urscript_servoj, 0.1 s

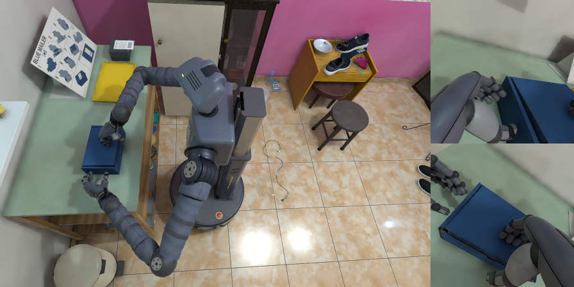R joints 69 21 -69 115 48 -102 81, 468 1 110, -15 8 -99, 99 2 -15, 62, tips 15 9 125, 21 86 126, 4 85 124, -13 86 122, -28 88 109. L joints 44 64 -66 111 63 -13 73, 531 142 63, 7 -86 -50, -100 -7 -1, 51, tips 15 -14 125, 21 -80 126, 4 -80 125, -12 -81 121, -27 -82 109. Torso joints 604. Base. Camera 88 562 1184, -8 -47 -88, -100 1 8
servoj([1.1987, 0.3644, -1.2052, 2.0076, 0.8349, -1.7802, 1.4164]) # right
rq_move(91) # right
set_thumb([0.015, 0.009, 0.125]) # right
set_index([0.021, 0.086, 0.126]) # right
set_middle([0.004, 0.085, 0.124]) # right
set_ring([-0.013, 0.086, 0.122]) # right
set_little([-0.028, 0.088, 0.109]) # right
servoj([0.7616, 1.1106, -1.1561, 1.9354, 1.0980, -0.2275, 1.2736]) # left
rq_move(118) # left
set_thumb([0.015, -0.014, 0.125]) # left
set_index([0.021, -0.080, 0.126]) # left
set_middle([0.004, -0.080, 0.125]) # left
set_ring([-0.012, -0.081, 0.121]) # left
set_little([-0.027, -0.082, 0.109]) # left
set_torso([0.604])
set_base([0.000, 0.000, 0.0000])

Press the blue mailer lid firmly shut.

servoj([1.2005, 0.3896, -1.1691, 2.0193, 0.8800, -1.7819, 1.4050]) # right
rq_move(88) # right
set_index([0.021, 0.085, 0.126]) # right
set_middle([0.004, 0.087, 0.127]) # right
servoj([0.6681, 1.1214, -1.0288, 2.0081, 0.9246, -0.3272, 1.4307]) # left
set_thumb([0.016, -0.014, 0.124]) # left
set_little([-0.028, -0.083, 0.109]) # left
